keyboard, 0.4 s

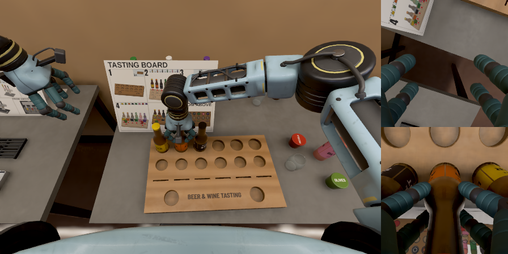R -35 529 301, 0 100 0, -100 0 -4, 27, tips 19 -21 131, 19 22 131, -19 20 131, -19 -19 131. L -329 344 299, 18 98 6, 34 -1 -94, 61, tips 19 39 131, 19 -39 131, -19 -39 131, -19 39 131. Base. Head 0 57. Camera 1468, 0 84 54, 100 0 0

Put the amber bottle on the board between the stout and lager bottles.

R> s1 z4 thumb 1 -17 5 index -3 27 10 middle -3 25 9 ring -3 -24 9
